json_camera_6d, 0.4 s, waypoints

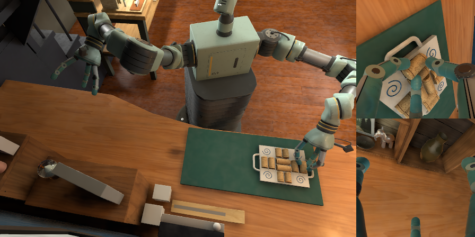R -379 -130 768, -38 92 6, -88 -38 29, 142, tips 0 -82 147, 71 41 147, -71 41 147. L 498 176 790, -21 89 40, 1 41 -91, 27, tips 0 26 147, 17 -8 148, -17 -9 148. Base. Camera 849, -5 -50 -87
{"right": {"position": [-0.379, -0.130, 0.768], "rotation": [-0.293, -0.055, -0.955, -0.876, -0.385, 0.291], "gripper": 0.142, "thumb": [0.000, -0.082, 0.147], "index": [0.071, 0.041, 0.147], "middle": [-0.071, 0.041, 0.147]}, "left": {"position": [0.498, 0.176, 0.790], "rotation": [0.977, 0.188, 0.099, 0.013, 0.410, -0.912], "gripper": 0.027, "thumb": [0.000, 0.026, 0.147], "index": [0.017, -0.008, 0.148], "middle": [-0.017, -0.009, 0.148]}, "base": [0.000, 0.000, 0.000]}

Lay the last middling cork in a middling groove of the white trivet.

{"right": {"position": [-0.379, -0.129, 0.768], "rotation": [-0.294, -0.054, -0.954, -0.876, -0.385, 0.292], "gripper": 0.142, "thumb": [0.000, -0.082, 0.147], "index": [0.071, 0.041, 0.147], "middle": [-0.071, 0.041, 0.147]}, "left": {"position": [0.497, 0.178, 0.790], "rotation": [0.977, 0.191, 0.099, 0.013, 0.405, -0.914], "gripper": 0.024, "thumb": [0.000, 0.026, 0.147], "index": [0.017, -0.008, 0.147], "middle": [-0.017, -0.009, 0.147]}, "base": [0.000, 0.000, 0.000]}
